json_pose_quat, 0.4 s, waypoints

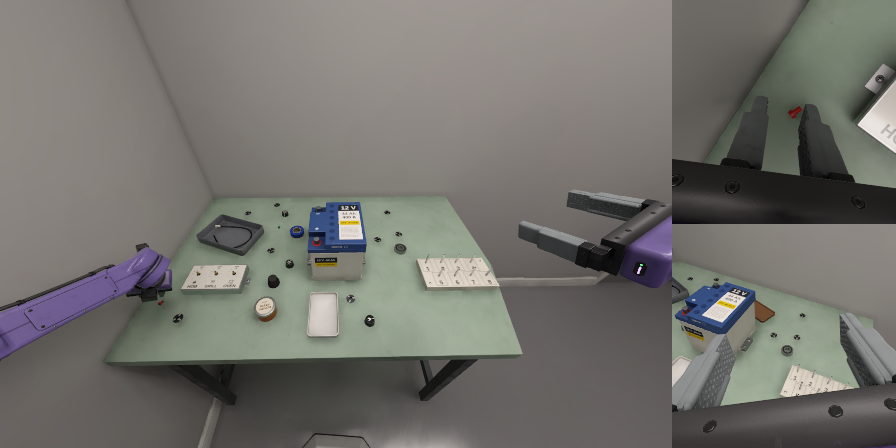R 416 -314 447, 87 39 -31, 47 -85 26, 94. L 468 572 65, 17 51 -85, 48 -79 -38, 30. Base. Camera 134 5 665, 75 4 -66, 6 -100 0
{"right": {"position": [0.416, -0.314, 0.447], "rotation": [0.042, -0.762, -0.275, -0.585], "gripper": 0.094}, "left": {"position": [0.468, 0.572, 0.065], "rotation": [0.236, -0.935, -0.219, -0.146], "gripper": 0.030}, "base": [0.000, 0.000, 0.000]}

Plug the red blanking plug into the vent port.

{"left": {"position": [0.473, 0.575, 0.049], "rotation": [0.163, -0.986, -0.021, 0.026]}}
